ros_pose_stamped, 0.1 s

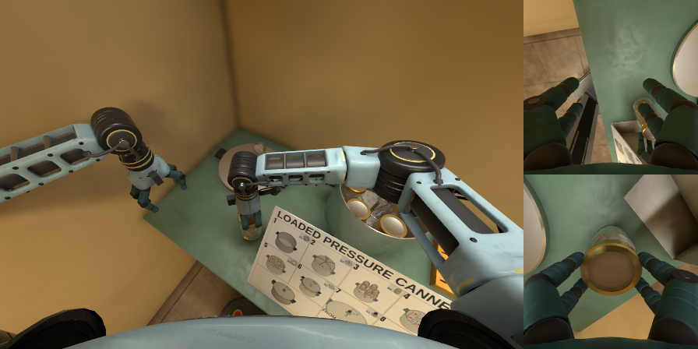R 387 41 131, 0 0 -100, -97 -23 0, 61, tips 19 -38 131, 19 39 131, -19 38 131, -19 -36 131. L 404 268 230, 0 0 -100, 76 -65 0, 76, tips 18 47 131, 19 -46 131, -19 -46 131, -19 46 131. Base. Head 0 53. Camera 128 2 684, 60 0 -80, 0 -100 0
right_pose: {position: {x: 0.3868, y: 0.0409, z: 0.1313}, orientation: {x: -0.784, y: 0.621, z: 0.001, w: 0.002}}
right_gripper: {position: 0.0607}
right_thumb: {thumb_x: 0.0193, thumb_y: -0.0379, thumb_z: 0.1306}
right_index: {index_x: 0.0186, index_y: 0.0390, index_z: 0.1308}
right_middle: {middle_x: -0.0186, middle_y: 0.0382, middle_z: 0.1310}
right_ring: {ring_x: -0.0186, ring_y: -0.0365, ring_z: 0.1310}
left_pose: {position: {x: 0.4037, y: 0.2685, z: 0.2295}, orientation: {x: 0.908, y: 0.419, z: 0.000, w: 0.002}}
left_gripper: {position: 0.0763}
left_thumb: {thumb_x: 0.0183, thumb_y: 0.0466, thumb_z: 0.1309}
left_index: {index_x: 0.0186, index_y: -0.0460, index_z: 0.1314}
left_middle: {middle_x: -0.0186, middle_y: -0.0456, middle_z: 0.1312}
left_ring: {ring_x: -0.0186, ring_y: 0.0456, ring_z: 0.1310}
base: {forward: 0.0000, left: 0.0000, turn_left: 0.000}
head: {pan: 0.001, tilt: 0.924}

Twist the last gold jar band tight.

right_pose: {position: {x: 0.3856, y: 0.0400, z: 0.1288}, orientation: {x: -0.726, y: 0.687, z: -0.002, w: -0.002}}
right_gripper: {position: 0.0474}
right_thumb: {thumb_x: 0.0192, thumb_y: -0.0349, thumb_z: 0.1301}
right_index: {index_x: 0.0186, index_y: 0.0340, index_z: 0.1303}
right_middle: {middle_x: -0.0186, middle_y: 0.0332, middle_z: 0.1305}
right_ring: {ring_x: -0.0186, ring_y: -0.0320, ring_z: 0.1304}
left_pose: {position: {x: 0.4037, y: 0.2689, z: 0.2294}, orientation: {x: 0.908, y: 0.419, z: 0.000, w: 0.001}}
left_gripper: {position: 0.0767}
left_thumb: {thumb_x: 0.0183, thumb_y: 0.0467, thumb_z: 0.1309}
left_index: {index_x: 0.0186, index_y: -0.0463, index_z: 0.1313}
left_middle: {middle_x: -0.0186, middle_y: -0.0459, middle_z: 0.1312}
left_ring: {ring_x: -0.0186, ring_y: 0.0465, ring_z: 0.1309}
base: {forward: 0.0000, left: 0.0000, turn_left: 0.001}
head: {pan: -0.001, tilt: 0.924}
